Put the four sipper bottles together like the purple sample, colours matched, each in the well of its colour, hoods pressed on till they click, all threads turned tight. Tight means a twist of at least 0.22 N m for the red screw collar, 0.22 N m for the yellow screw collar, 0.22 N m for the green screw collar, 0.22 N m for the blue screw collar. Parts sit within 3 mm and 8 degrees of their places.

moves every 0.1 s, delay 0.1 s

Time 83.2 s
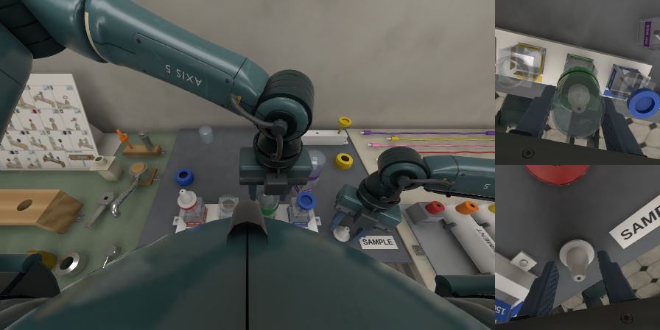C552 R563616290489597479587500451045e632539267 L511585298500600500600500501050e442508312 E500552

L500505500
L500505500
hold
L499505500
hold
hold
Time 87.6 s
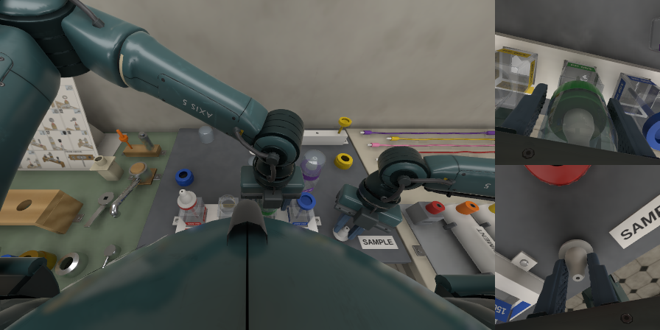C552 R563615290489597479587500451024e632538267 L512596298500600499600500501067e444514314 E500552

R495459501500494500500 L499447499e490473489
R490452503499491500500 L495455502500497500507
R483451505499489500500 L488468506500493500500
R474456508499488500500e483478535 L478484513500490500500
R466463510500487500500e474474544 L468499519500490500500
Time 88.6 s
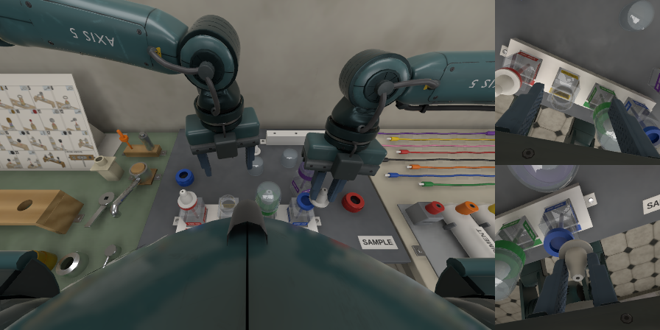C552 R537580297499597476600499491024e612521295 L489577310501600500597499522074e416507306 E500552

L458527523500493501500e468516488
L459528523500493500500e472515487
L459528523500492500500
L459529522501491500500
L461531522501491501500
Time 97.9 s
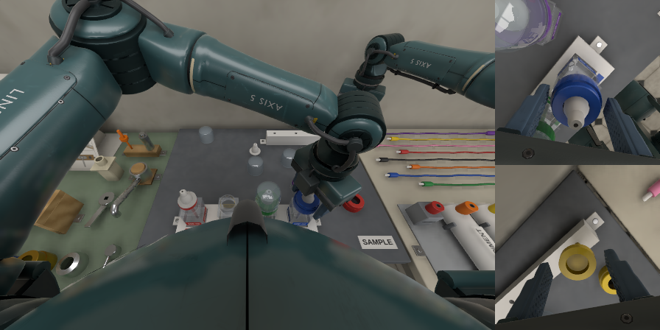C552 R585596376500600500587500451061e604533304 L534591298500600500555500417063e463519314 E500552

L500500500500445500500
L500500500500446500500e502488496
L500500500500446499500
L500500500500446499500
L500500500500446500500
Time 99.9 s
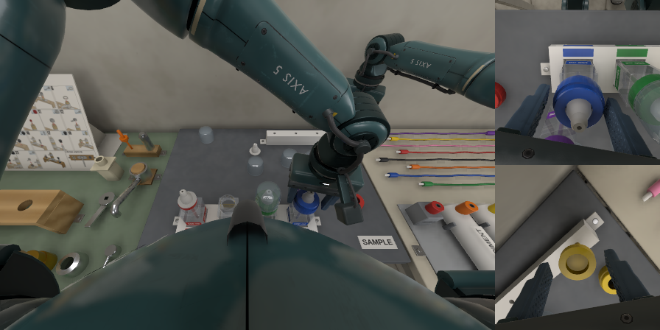C552 R585596376500600500587500451061e604533304 L534591298500600500401500511063e471495300 E500552

L500500500500446500500e500501501
L500500500500445500500
L500500500500449500500
L500500500500464500500
L500500500500481499500
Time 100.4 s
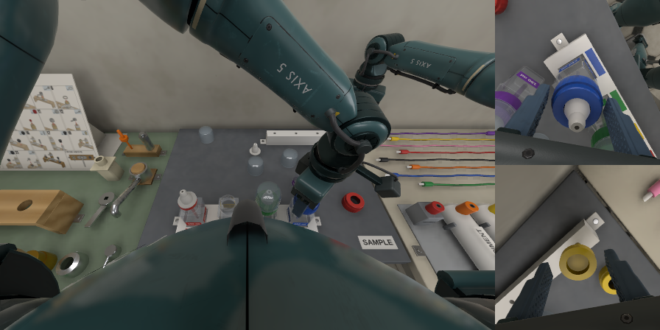C552 R585596376500600500587500451061e604533304 L534591298500600500436500423063e473493298 E500552

hold
hold
hold
L500500500500500500482
hold
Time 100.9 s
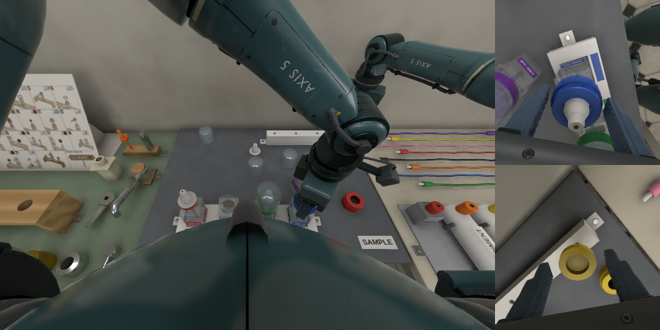C552 R585596376500600500587500451061e604533304 L534591298500600500450500413063e474492296 E500552

hold
hold
hold
hold
L500500500500522501500
L500500500500543501500
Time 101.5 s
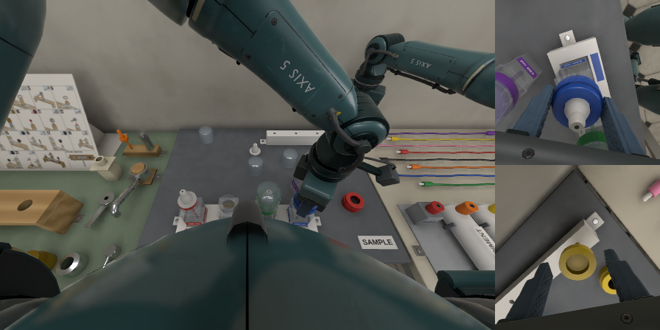C552 R585596376500600500587500451061e604533304 L534591298500600500447500415053e474492296 E500552

L500500500500551500500
L500500500500552500500
L500500500500553500500
L500500500500552500500
L500500500500552500500
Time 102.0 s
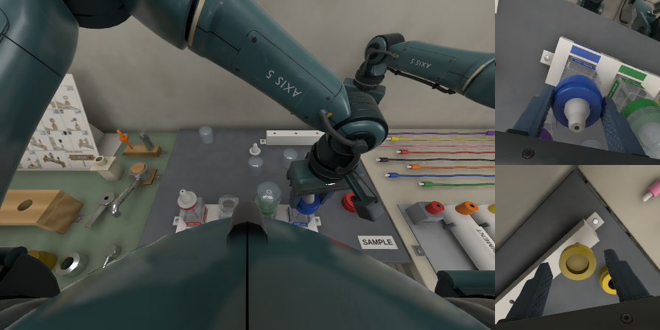C552 R585596376500600500587500451061e604533304 L534591298500600500400500494053e469499303 E500552

L501500501500552500500
L501500501500552500500
L501500500500552500500
L500500500500553499500
L500500500500553499500
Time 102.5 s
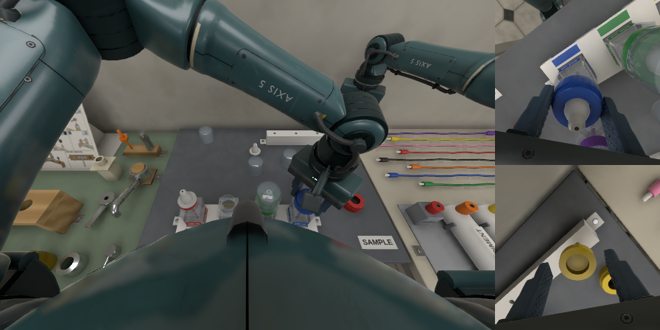C552 R585596376500600500587500451061e604533304 L534592298499600500438500579053e466507308 E500552

L500500500500552500500
L501500500500552500500
L501500500500552500500
L500500500500552499500
L500500500500552499500
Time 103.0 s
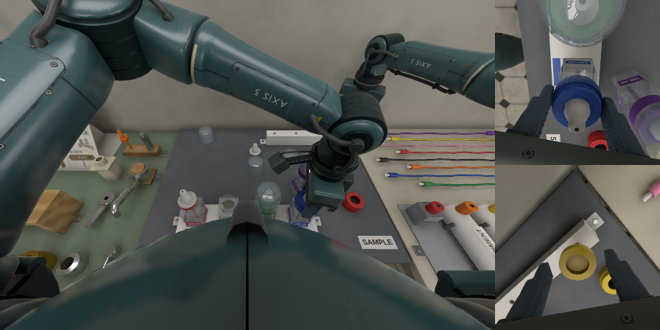C552 R585596376500600500587500451061e604533304 L534592298499600500530500595053e464514312 E500552

L500500500500553500500
L501500500501553500500
L501500501500552500500e498506502
L500500500500552500500
L500500500500552500500
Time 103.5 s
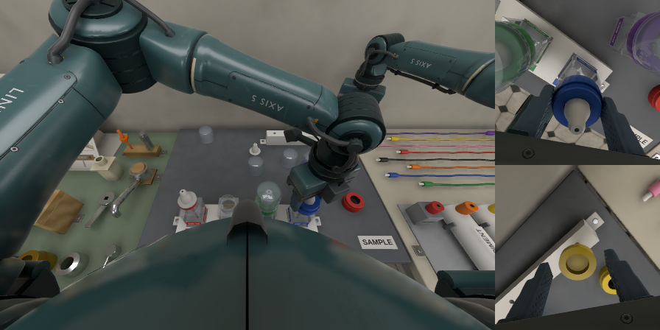C552 R585596376500600500587500451061e604533304 L534592298499600499595501530053e463519313 E500552

L500500500500553500500
L500500500500553500500
L501500500500552499500
L501500500500552499500
L501500500500553499500
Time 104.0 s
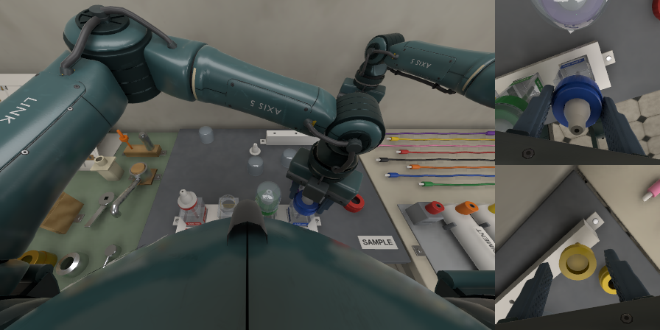C552 R585596376500600500587500451061e604533304 L534592298499600499578500438053e462524314 E500552

L501500500500550500500
L500500500500535500500
L500500500500518499510
L500500500500507499500
hold
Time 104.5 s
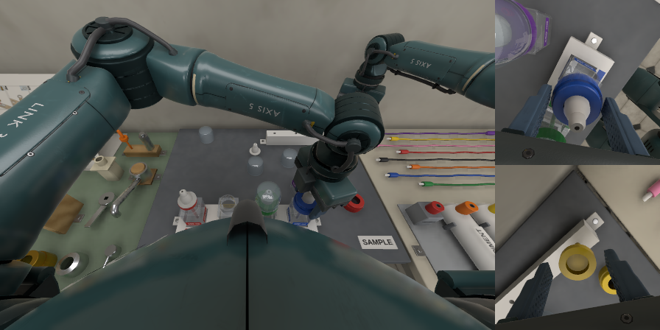C552 R585596376500600500587500451061e604533304 L534592298500600500526500404063e462526315 E500552

hold
L500500500500496500500e501495499
L500500500500477500500
L500500500500457500500
L500500500500448500500
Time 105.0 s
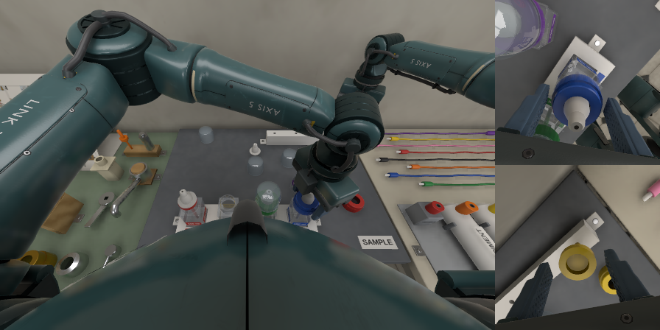C552 R585596376500600500587500451061e604533304 L534592298500600500547500412063e462525315 E500552

L500500500500447500500
L500500500500446500500
L500500500500445500500
L500500500500446499500
L500500500500446499500e500490498
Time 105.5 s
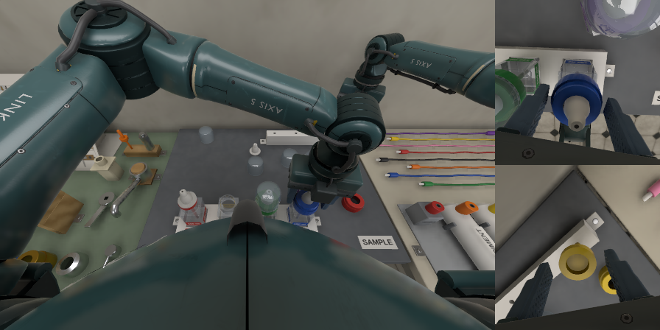C552 R585596376500600500587500451061e604533304 L534592298500600500600500491063e463522314 E500552

L500500500500446500500
L500500500500446500500
L500500500500446499500
L500500499500446499500
L500500500499446500500
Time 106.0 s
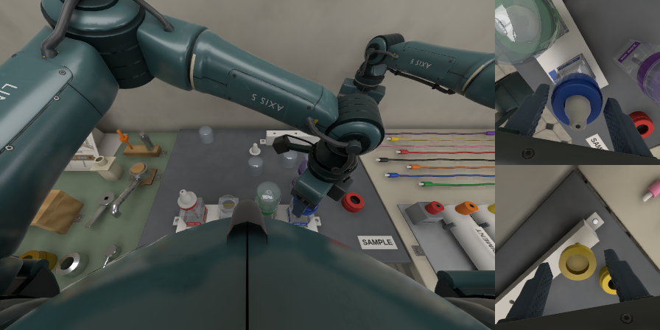C552 R585596376500600500587500451061e604533304 L534592298500600500561500579063e463517313 E500552

L500500500499446500500e503487495
L500500500500445500500
L500500500501446500500
L500500500500446500500
L500500500500446499500
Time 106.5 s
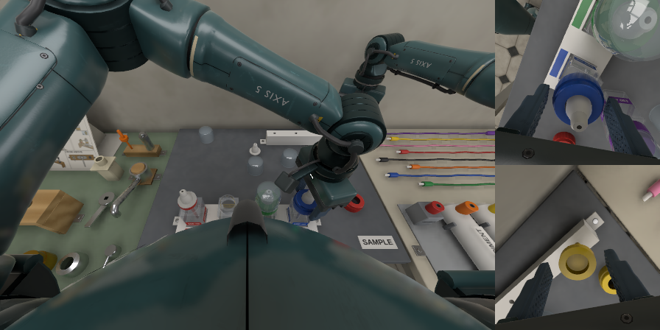C552 R585596376500600500587500451061e604533304 L534592298500600500466500594063e465511310 E500552

L500500500500446499500
L500500499500446500500
L500500500500446500500
L500500500500446500500
L500500500500446500500
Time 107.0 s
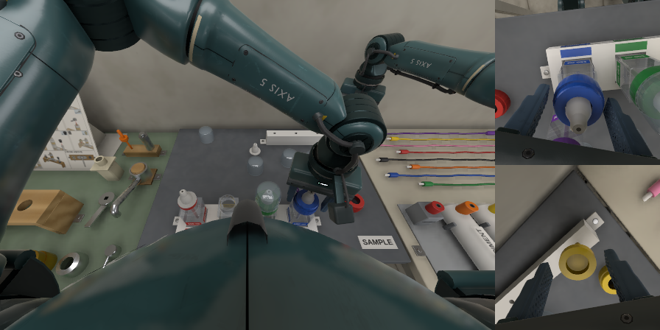C552 R585596376500600500587500451061e604533304 L534592298500600500402500522063e467505307 E500552

L500500500500446500500
L500500500500446500500e508483487
L500500500500446499500
L500500500500446499500
L500501500500449500500
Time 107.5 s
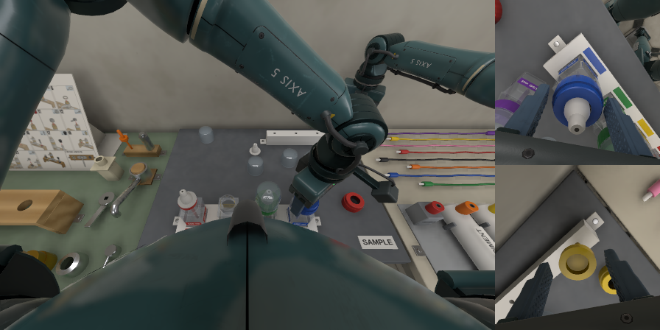C552 R585596376500600500587500451061e604533304 L534592298500600500429500430063e471496301 E500552

L500500500500464500500
L500500499500481500500
L500500500499493500500
hold
L500500500
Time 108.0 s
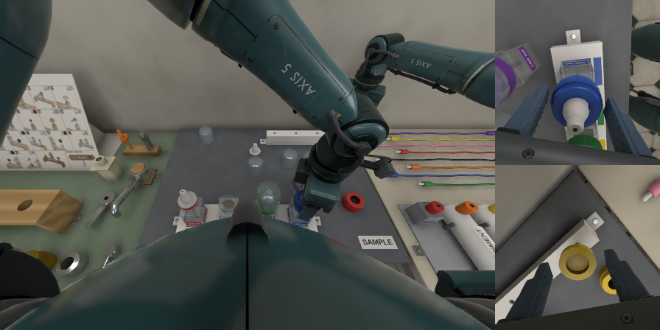C552 R585596376500600500587500451061e604533304 L534592298500600500468500405063e474492296 E500552

L500500500500500500481
L500500500
hold
hold
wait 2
L500500500500522500500
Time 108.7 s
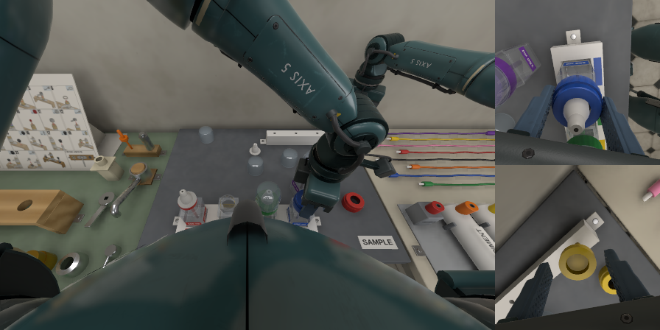C552 R585596376500600500587500451061e604533304 L534592298500600500468500405052e474492297 E500552

L500500500500544500500
L500500500500553500500
L500500500500554500500
L500500500500554500500
L500500501500553500500
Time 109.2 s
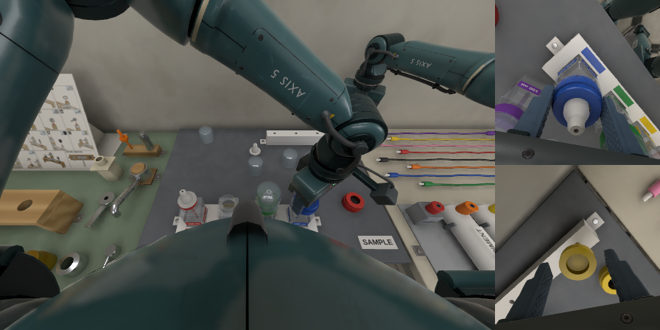C552 R585596376500600500587500451061e604533304 L534592298500600499414499449052e470498302 E500552

L500500501500553500500
L501500501501553499500
L501500500501553499500
L500500500500553500500
L501500500500553500500
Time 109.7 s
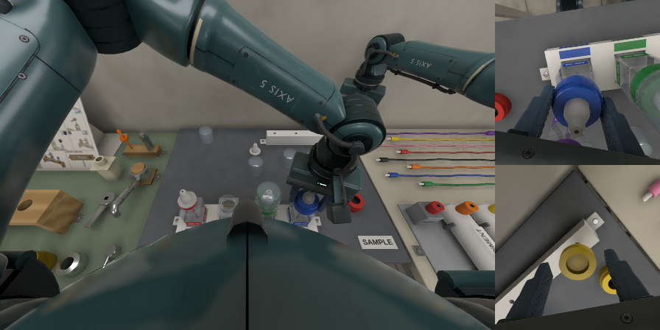C552 R585596376500600500587500451061e604533304 L534592298499600500410500544052e467506308 E500552

L501500500500554499500
L501500500500554499500
L501500500500554499500
L501501500500553499500
L501501500499553499500
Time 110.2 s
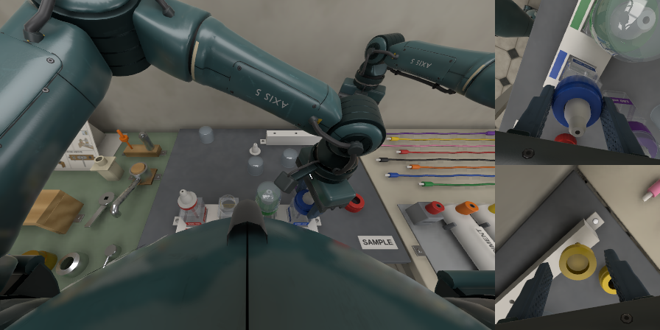C552 R585596376500600500587500451061e604533304 L534592298499600500487500599052e465513311 E500552

L501500500499553500500
L501500500500554500500e499506502
L501500499500554499500
L501500499500554499500
L501500500499553500500
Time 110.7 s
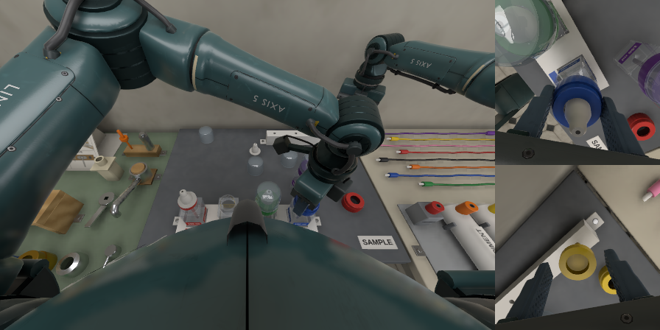C552 R585596376500600500587500451061e604533304 L534593299499600500576500565052e464518313 E500552

L501501500499553500500
L500501500500554499500
L500500499500551499500
L500500500500535500500
L501500500500519500500
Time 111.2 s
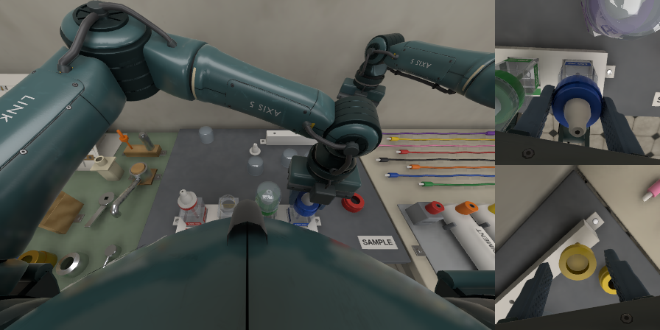C552 R585596376500600500587500451061e604533304 L534593298500600500597500474052e463523314 E500552

L500500500500510500500
L500500499500508500500
L500500499500507500500
L500500500499507500500
L500500500499507500500
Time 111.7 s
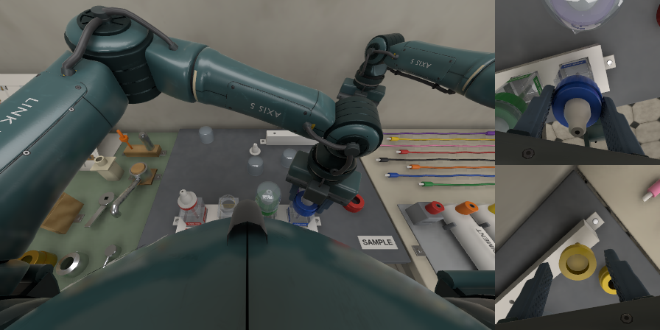C552 R585596376500600500587500451061e604533304 L534593298500600501588501452052e463524314 E500552

L500500500500507500500
L500500499500508500500
L500500499500508500500
L500500499500506500500
L500500500500505500500
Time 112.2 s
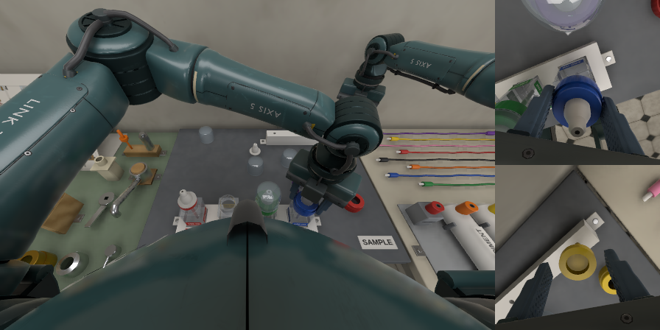C552 R585596376500600500587500451061e604533304 L534593298500600500581500442052e463524314 E500552

L500500500500499500500
hold
hold
hold
hold
R500500500500500500471 L500500500500500500514
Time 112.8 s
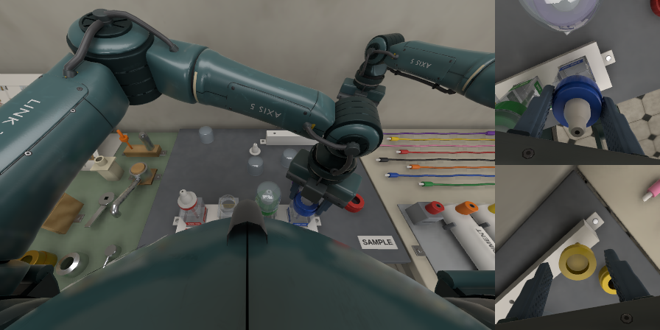C552 R585596376500600500587500451061e604533304 L534593298500600500581500442052e463524314 E500552

hold
hold
hold
hold
hold
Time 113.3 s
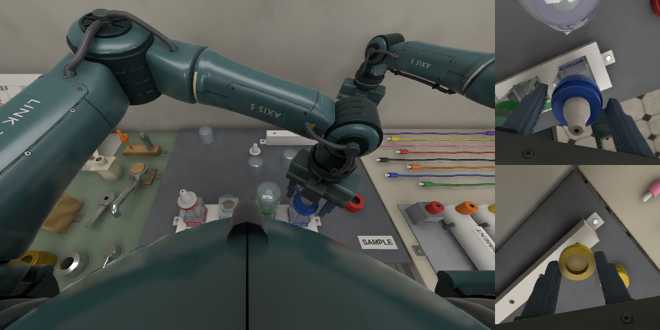C552 R585596376500600500587500451040e604533304 L534593298500600500581500442066e463524314 E500552

R500495500 L500494500
R500486500 L500485500
R500472500 L500471500
R499458499500499500500 L499457500500499500500
R496453492500497500500 L497456505500496500479
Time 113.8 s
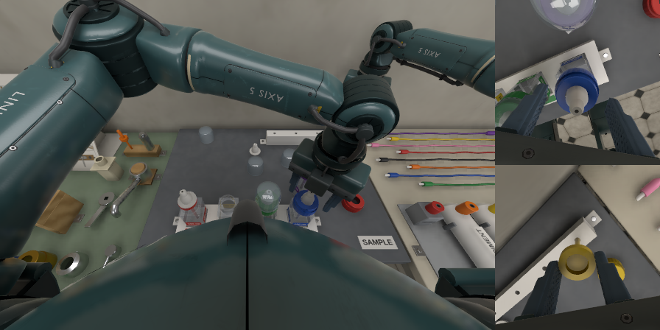C552 R585588376500600501587500451039e604530303 L534584298500600500581500442066e462521314 E500552

R492457480500494500500 L494465514500491500500
R488464470499493500500 L489478527500488500500
R484469463499494500500 L484490540500487500500
R480473459499494500500 L480500548499488500500
R477476457500494500500 L479507550500489500500
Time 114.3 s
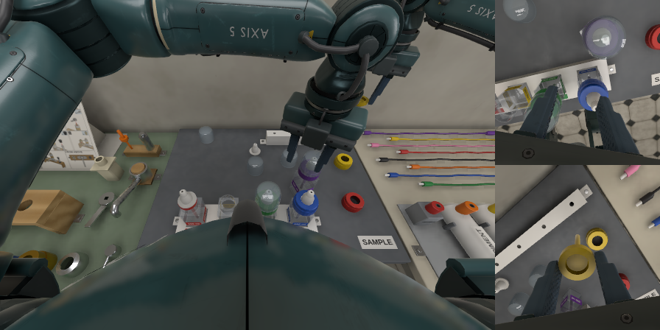C552 R579567362500600501592500460039e611521296 L528571312500600500591500458045e455514314 E500552

R475478457500495500500e512488483 L480512550500490500500
R473480457499496500500 L480515550500491500500
R470482458498496500500 L480519549500491500500
R468483459499495500500 L480522548501491500500
R465484461499495501500 L482525546501491500500
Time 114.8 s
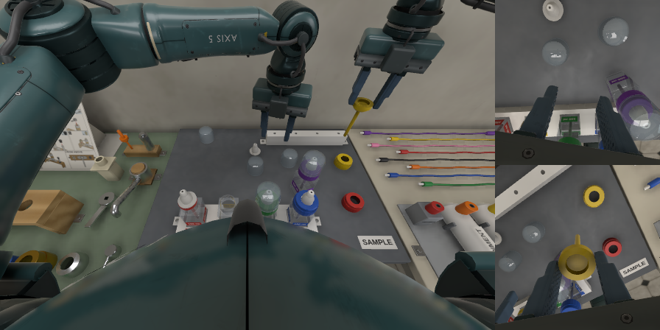C552 R565556340501600501595499469039e617516288 L517579339500600499597500475045e447521316 E500552

R463486462499496501500 L482528544501490500500
R461488464499496500500e489484505 L484533541500489500500
R459489466499496500500 L486538536500489500500
R457490467499496500500 L490538526501490500500
R455492469500496501500 L494531515501491500500
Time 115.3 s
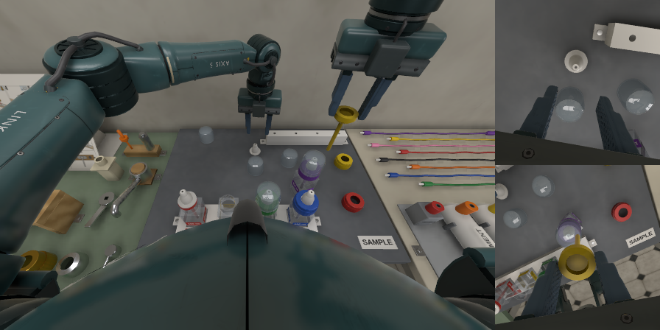C552 R544549320501600500597499476039e612509290 L508596360500600499600500494045e447532317 E500552

R454494472500495501500 L498520506501494500500
R453497474499495501500e465481516
R451499477499495501500
R450502480500495500500
R449506482500495500500
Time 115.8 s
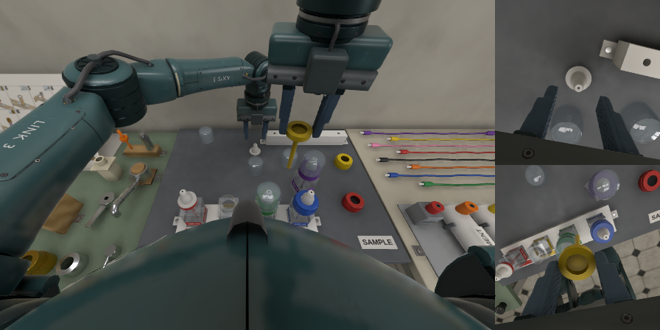C552 R519547306501600500599499485039e596500298 L507603363500600500600500501045e449537318 E500552

R450511485500495501500e452492515
R453518487500494501500e454497513
R457526490500493501500e457504513
R466535493499493501500e465512513 L500501500
R480543497500495501500e477517512
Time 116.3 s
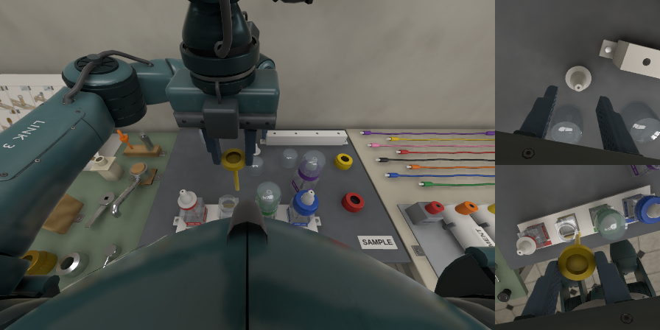C552 R494556299501600500600499496039e570497306 L507603363500600500600500501045e449537318 E500552

R491549499500496501500e487520511
R498552500
R500546500
R501534500
R500520500
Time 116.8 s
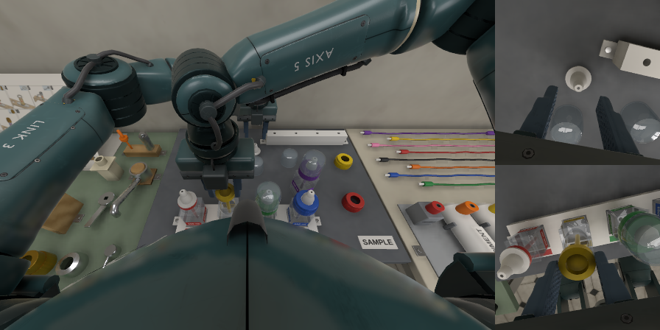C552 R490581298500600500600500501039e562507312 L507603363500600500600500501045e449537317 E500552

R500508500
hold
hold
hold
R500503500 L501506499
R500507500 L502514499
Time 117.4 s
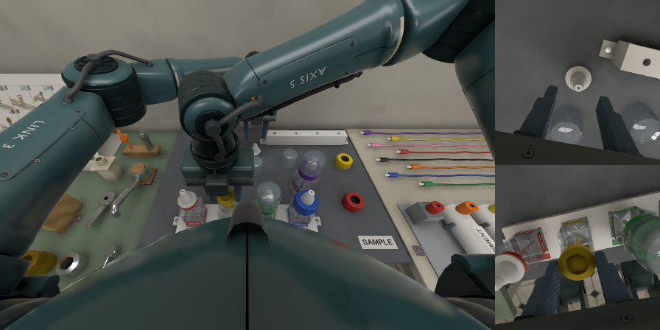C552 R490585298500600500600500501039e561510313 L507603363500600500600500501045e449537317 E500552

R500513500 L502525499
R500516500 L501531499e505512499
R500514500 L500527500e503510498
R500509500 L500518500
R500507500 L500509500
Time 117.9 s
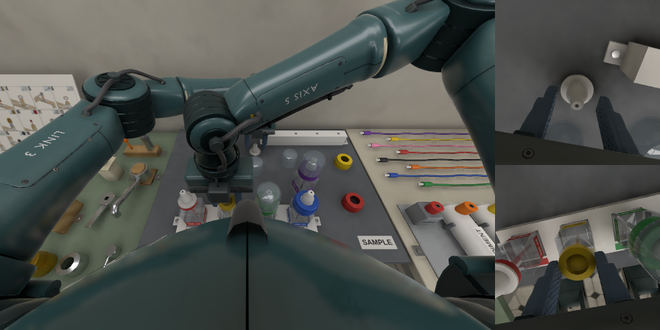C551 R490591299500600500600500501039e560513315 L508616362500600500600500501045e451543317 E500552

hold
R500507500 L500500501
hold
R500500500500500500500
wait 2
R500500500
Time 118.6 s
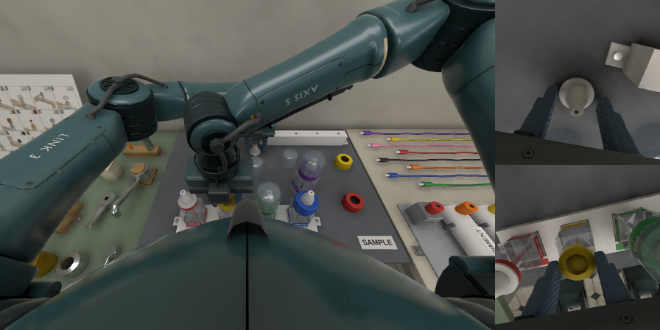C552 R490591298500600501600500501039e560513314 L508618362500600500600500500045e451544317 E500552

hold
R500500501500500500513 L499500500500500500471
hold
hold
R500500500
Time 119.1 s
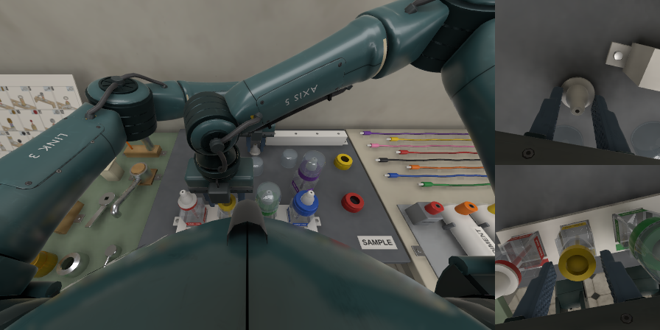C552 R490591299500600501600500501052e560513314 L508618362500600500600500500029e451544317 E500552

hold
hold
R500498500 L500498500
R500492500 L499489500
R500481500 L495479497
R500466499 L485471491
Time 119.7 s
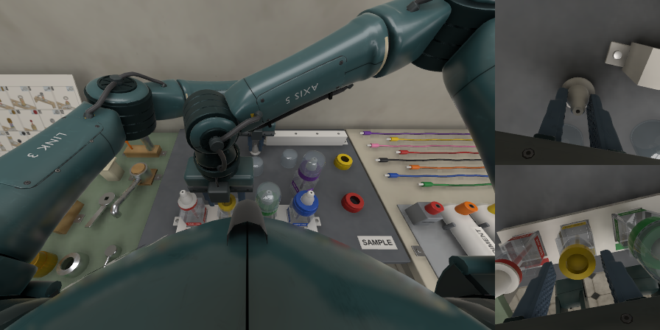C552 R490589298500600501600500501052e560512314 L507616362500600500600500500023e451543317 E500552

R503458499500501499522 L474469484
R512465498500505499500 L466470477
R524477497500509500500 L464473472
R539487495500510500500e541490489 L465475467
R550493495500509500500e551494486 L468477463
